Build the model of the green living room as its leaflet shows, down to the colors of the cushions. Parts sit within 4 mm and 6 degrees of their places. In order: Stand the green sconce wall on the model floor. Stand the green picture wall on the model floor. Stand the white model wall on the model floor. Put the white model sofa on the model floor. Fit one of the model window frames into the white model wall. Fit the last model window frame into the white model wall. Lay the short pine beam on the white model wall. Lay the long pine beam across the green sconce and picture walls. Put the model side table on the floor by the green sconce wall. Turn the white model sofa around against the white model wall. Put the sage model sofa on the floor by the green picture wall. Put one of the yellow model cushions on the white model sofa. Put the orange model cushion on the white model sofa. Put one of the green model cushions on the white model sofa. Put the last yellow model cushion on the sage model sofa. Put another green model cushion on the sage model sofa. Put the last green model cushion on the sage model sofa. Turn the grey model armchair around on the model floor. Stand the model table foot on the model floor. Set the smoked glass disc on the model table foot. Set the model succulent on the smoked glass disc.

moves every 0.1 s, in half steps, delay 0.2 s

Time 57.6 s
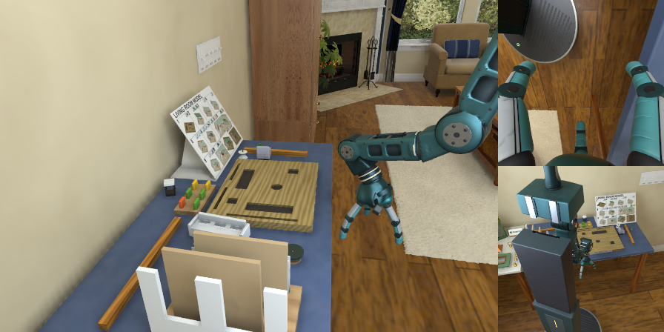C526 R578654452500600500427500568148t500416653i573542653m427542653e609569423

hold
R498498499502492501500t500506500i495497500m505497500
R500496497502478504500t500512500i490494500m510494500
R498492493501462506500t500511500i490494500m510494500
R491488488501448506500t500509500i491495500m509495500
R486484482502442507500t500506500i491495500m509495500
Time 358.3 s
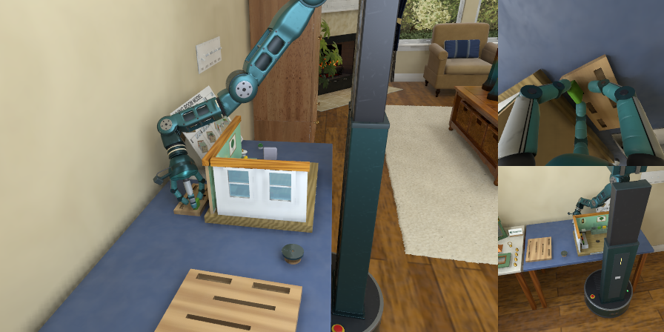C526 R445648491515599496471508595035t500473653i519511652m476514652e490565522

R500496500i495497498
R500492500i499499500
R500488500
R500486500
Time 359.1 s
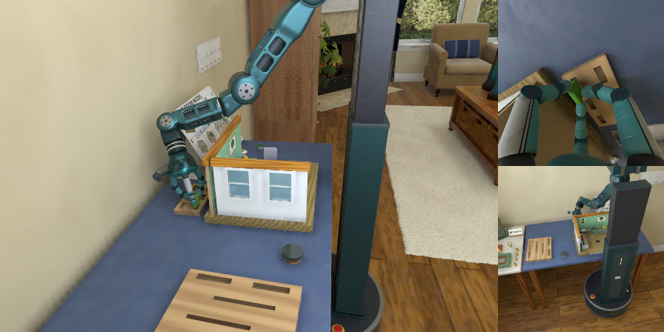C526 R445645491515599496471508595025t500474652i508505647m477513652e492566522

hold
R494488498
R487474495500498500500
R483470492
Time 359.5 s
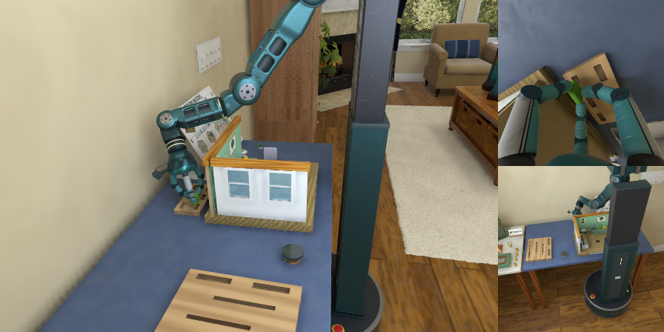C526 R445643491515599496471508595025t500474652i508505647m477513652e492566522

R485472493
R490484497
hold
R500500500
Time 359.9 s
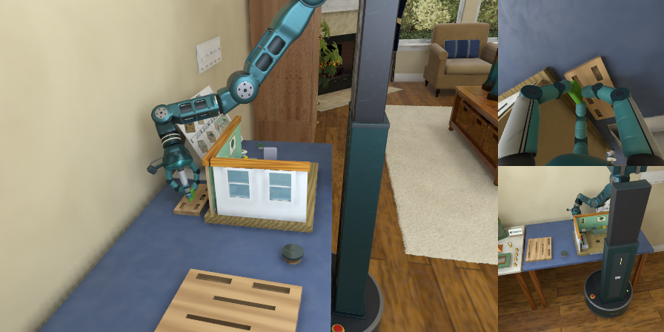C526 R442638489515599497470508595025t500474652i508505647m477513652e490565521

hold
R500498500
R500488500e500490500
R500474500e500472500
R500460500e500460500
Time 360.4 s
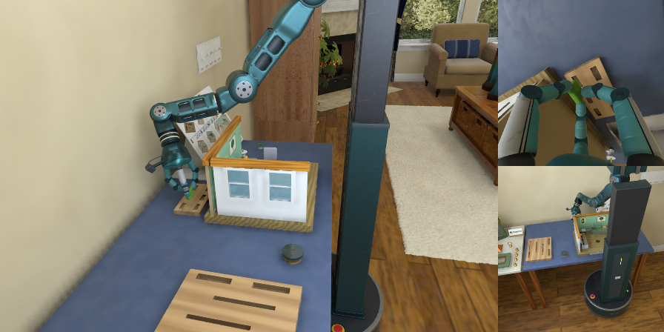C526 R442637489515599497470508595025t500474652i508505647m477513652e490565521

R502454501e500458500
R503456500e500458500
R500468500e498460499
R500484500e497478500
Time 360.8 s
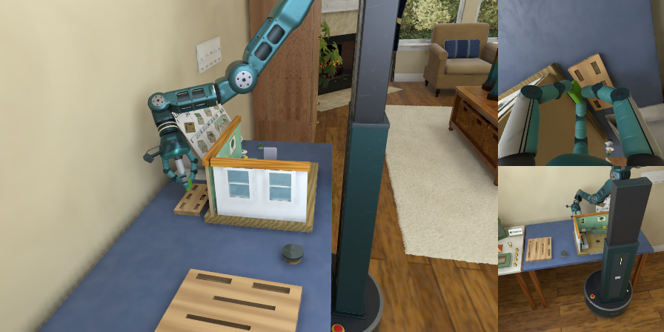C526 R442628489515599497470508595025t500474652i508505647m477513652e490557521

hold
hold
hold
hold
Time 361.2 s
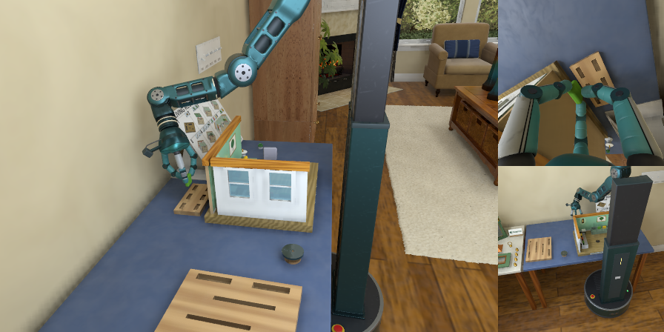C526 R442625489515599497470508595025t500474652i508505647m477513652e490552521

R498500506502488504500
R493500512504474508500
R488500519505460509500
R486500524506448512500
R485502529507444513500
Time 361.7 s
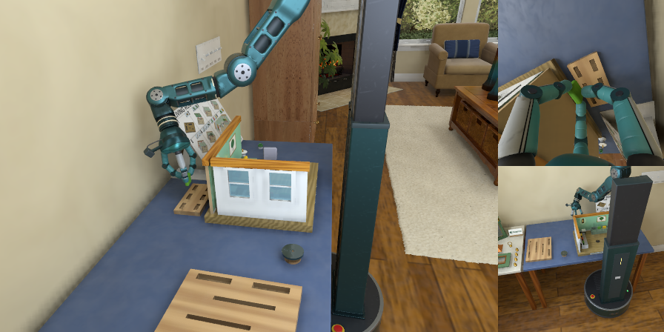C526 R441625491512599500457505590025t500474652i508505647m477513652e488550520

R484502530509442515500
R482500529507440513500
R482500529509440512500
R482500529509442512500
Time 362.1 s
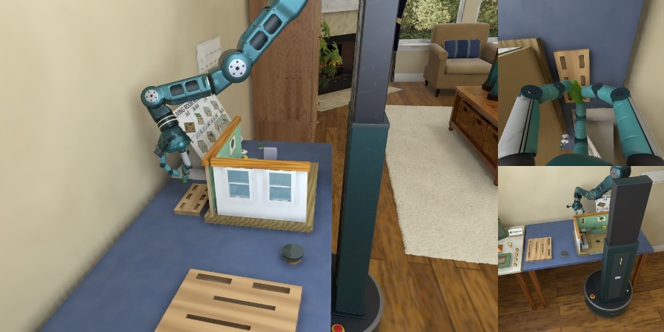C526 R437625497501600507427495568025t500475652i508505647m477513652e486548519

R483502528509440512500
R483502528510440510500
R483500528510440510500
R483496528508440509500
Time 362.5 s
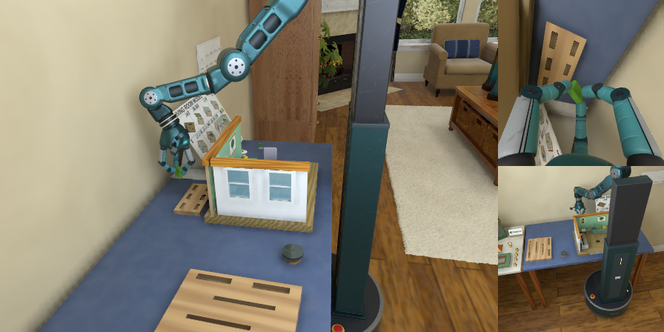C526 R432626504486598510404483523025t500475652i508505647m477513652e485547518

R486496527509440507500
R489492527509442507500
R493488525509442507500
R500484523511440509500
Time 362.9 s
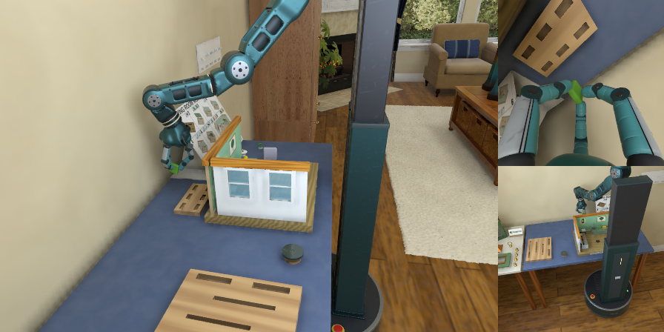C526 R429625511475596508405477477025t500475652i508505647m477513652e490551518

R507478521511440509500
R517470521512440507500
R527462521514442508500
R542454518514442508500
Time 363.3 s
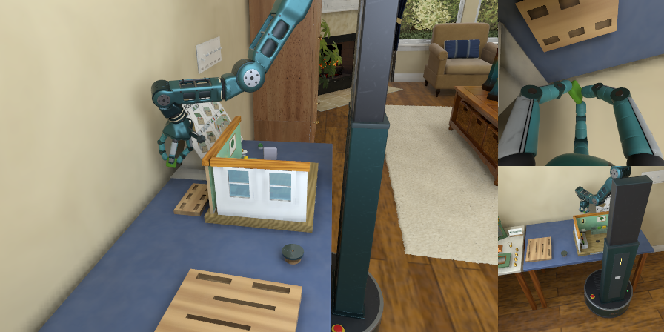C526 R428621515468595502424475440025t500475652i508505647m477513652e497557520

R559446513517444508500
R573438507517446508500
R586434504515450510500
R597434500514452511500
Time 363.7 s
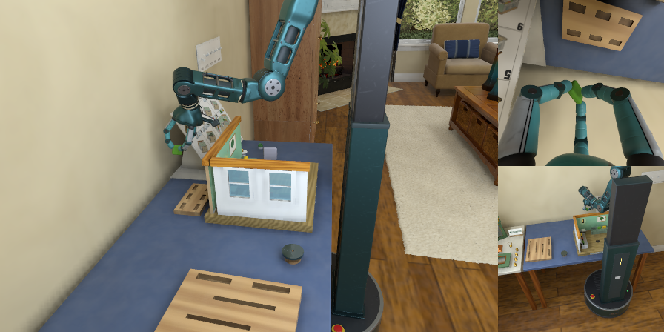C526 R439609519462592496463481409025t500475652i508505647m477513652e519567525

R606438497513454510500
R609448494512458507500
R605460493509462505500
R596476491507468501500
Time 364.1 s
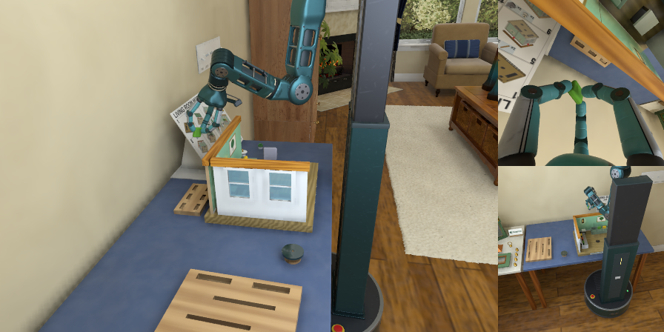C526 R461595519457590492499490400025t500475652i508505647m477513652e542571532

R584494490507472498500
R564514489509476495500
R549534490510482490500
R534560489515488487500
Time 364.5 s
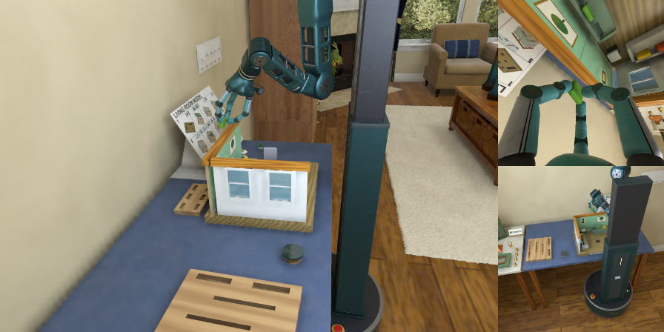C526 R481591518459590488522497403025t500475652i508505647m477513652e556569543

R523582487519494482500
R510600490523500480500
R502610494525502481500
R497600500525504484500
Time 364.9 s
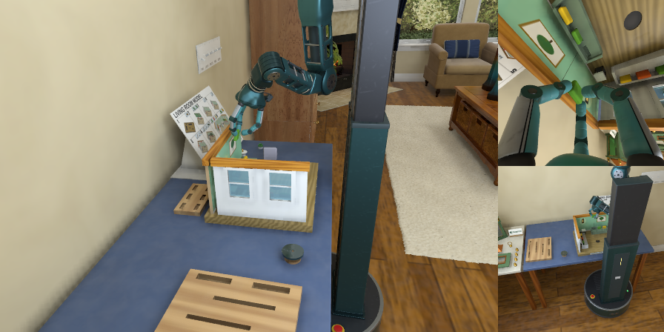C526 R488603516468595495529505405025t500475652i508505647m477513652e556569546

R493582505521506486500
R493562505516506490500
R495542506511504493500
R498520503505502497500
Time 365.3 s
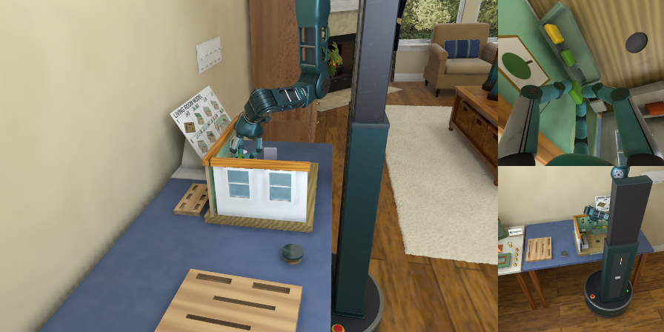C526 R488625516480597514528520406025t500475652i508505647m477513652e549570540

hold
R500500500
hold
R500502500
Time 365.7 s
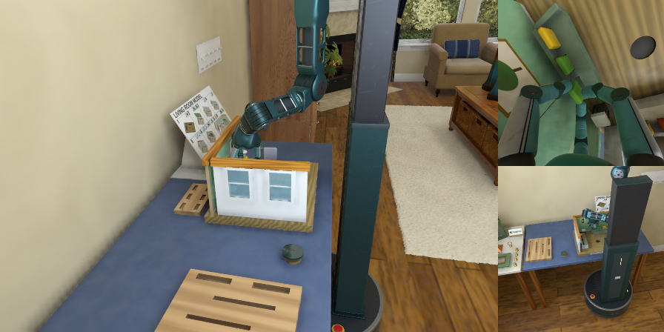C526 R487630517484597520527524407025t500475652i508505647m477513652e547571537

R497510500501500498500
R497518500501500496500
R497516500
R498512499
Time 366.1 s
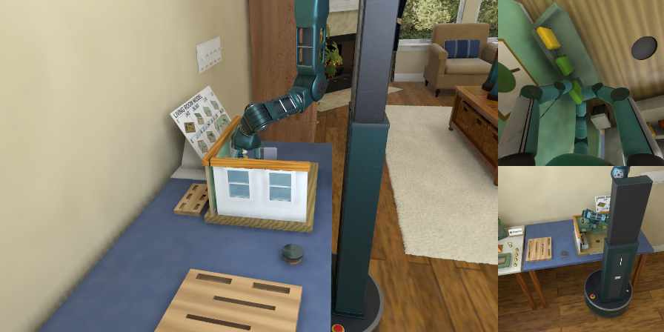C526 R487633517485597520527523407025t500475652i508505647m477513652e546571536

R500508497
R500504497497500500500
R500504500494500501500
R500504503492500501500
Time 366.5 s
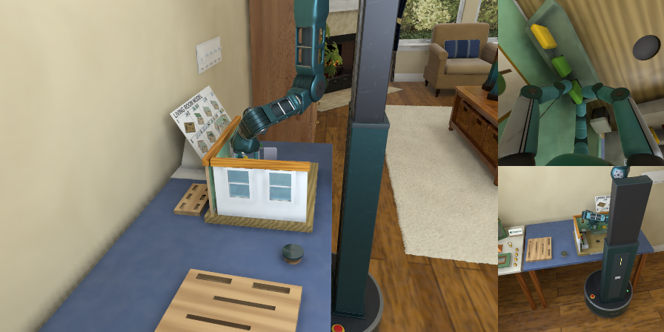C526 R487635517486597520527523407025t500475652i508505647m477513652e545571535

R500502503493500502500
hold
hold
Rt500506498m507496498
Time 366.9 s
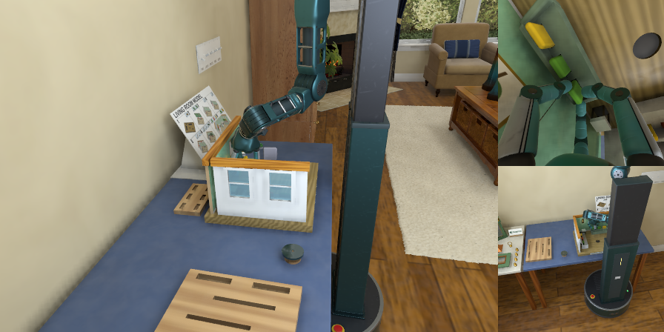C526 R487635517484598515527519406025t500475652i508505647m477513652e547571537

R500500500t500501500m501500500
Rt500499500i501501500m499500500
Rt500498499i502501500m499501499
Rt500498499i503502500m499501499
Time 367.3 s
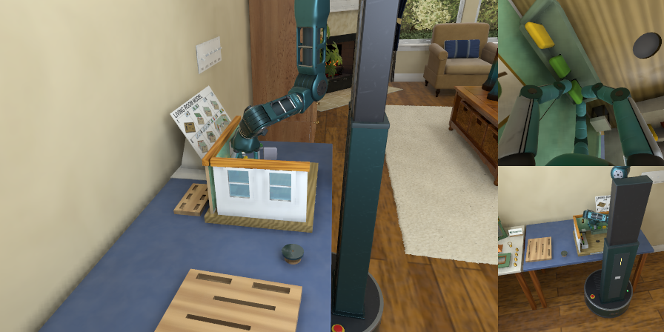C526 R487635517484598515527519406026t500474652i509505647m476514653e547571537

Rt500498500m498501500
Rt500497500i503502500m497502500
Ri503502501m498501500
Rt500499500i504502502m499500500
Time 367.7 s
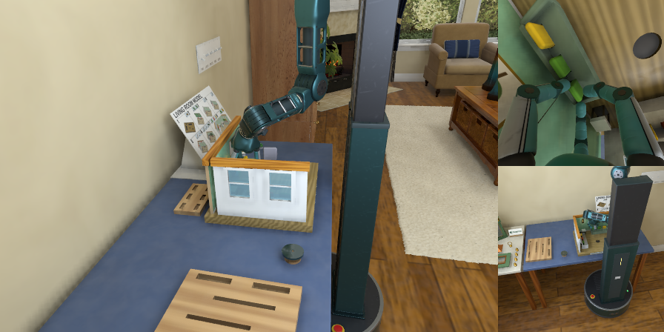C526 R487635517484598515527519406032t500471652i511507647m474515652e547571537

Rt500501500
hold
Ri501501500
R503492500
R506476499
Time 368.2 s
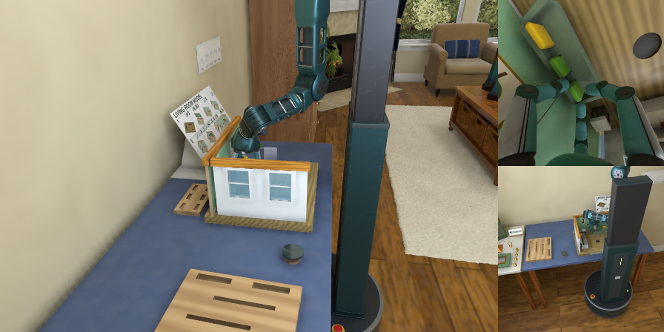C526 R487635517484598515527519406036t500470652i515509648m473516652e547571537

R508466499i506503502m501499500
R508464499t500499500i508505503
R507474498i509505503
R503488500t500499501
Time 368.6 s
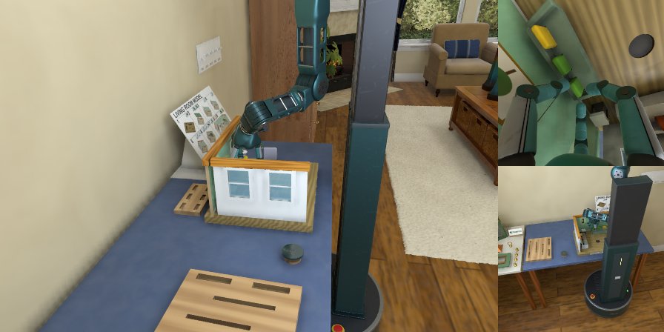C526 R488631517484598515527519406037t500470652i517510649m473516652e548571538

Ri504502502
hold
hold
R509496512499502492500t500494500i505503500m495503501
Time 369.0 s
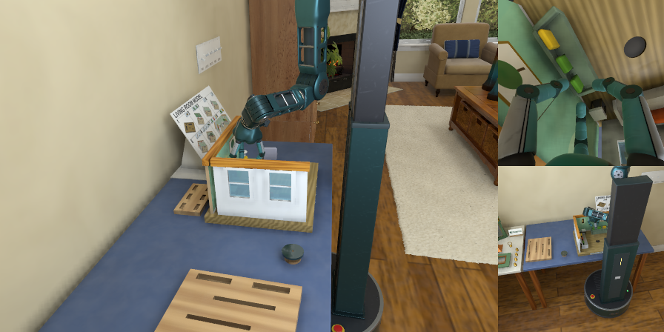C526 R489627517484598515527519406044t500469653i526515652m474515652e549570538

R518492529496506482500t500489500i510506500m490506501
R526490554496512479500t500486500i513507500m487507501
R535490576497516475500m491505500
R541488591499520472500
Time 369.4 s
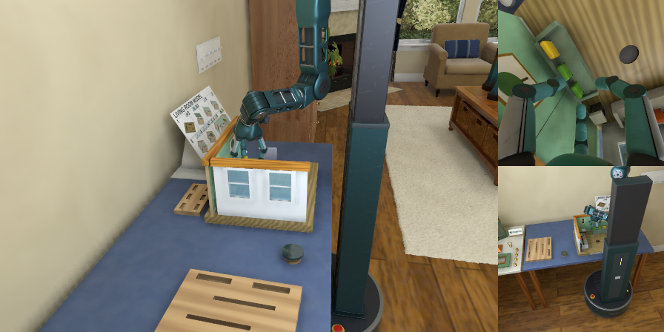C526 R492626523496599513524514404064t500459653i535520653m466520653e551570539

R541486596501524470500
R542486599502528471500m499501500
R540488598503530474500
R537496592501528483500
